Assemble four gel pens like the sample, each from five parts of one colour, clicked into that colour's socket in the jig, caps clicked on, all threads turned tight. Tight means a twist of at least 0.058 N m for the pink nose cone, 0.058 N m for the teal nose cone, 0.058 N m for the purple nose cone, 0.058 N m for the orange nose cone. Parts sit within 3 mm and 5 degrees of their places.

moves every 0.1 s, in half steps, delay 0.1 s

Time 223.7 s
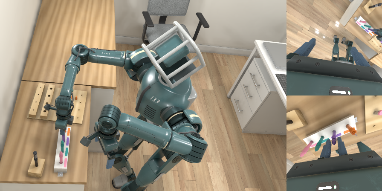C546 R467826477500600500502500600021e475761551 L514748403500600499458501591110e588710393

R500500500500452500500
R500500500
R500500500502498501500
hold
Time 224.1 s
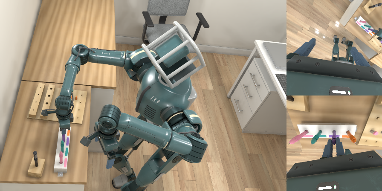C546 R467826477500600499470501595012e475761551 L514748403500600499458501591110e588710393

hold
R500500500500528500500
R500500500500574500500
R500502500500610500500
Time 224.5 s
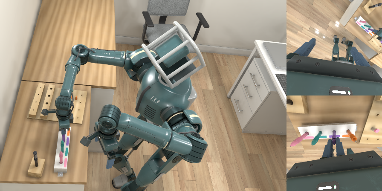C546 R467826477500600500483500599012e475761551 L514748403500600499458501591110e588710393

R500502500500622500500
R500502500500624500500e501494498
R500502500500624500500
R500502500500624500500
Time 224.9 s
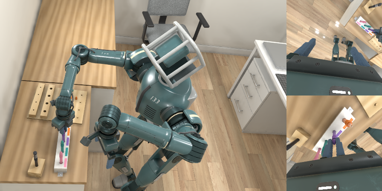C546 R467826477500600500564500577012e475761550 L514748403500600499458501591110e588710393

R500502500498624499500
R500502500498622499500
R500502500500622500500
R500502500500624500500e500496500
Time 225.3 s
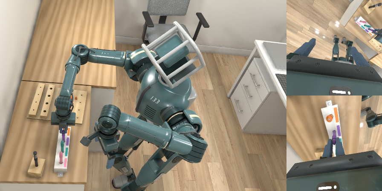C546 R467826477501600500600499498012e475761551 L514748403500600499458501591110e588710393

R500502500500622500500
R500502500500624500500
R500502500500624500500
R500502500500622500500e501492498
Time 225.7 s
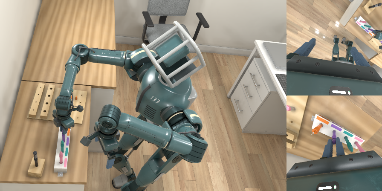C546 R467826477501600500562499421012e475760551 L514748403500600499458501591110e588710393

R500502500500624500500
R498502499502624501500
R498502499500624500500
R500502500500624500500
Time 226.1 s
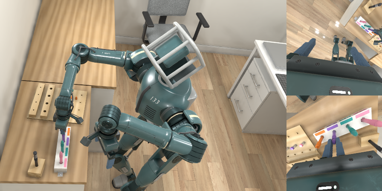C546 R467826477501600500477500403012e475759550 L514748403500600499458501591110e588710394

R500502500500622500500
R500502500500624500500
R500502500500624500500
R500502500500596500500
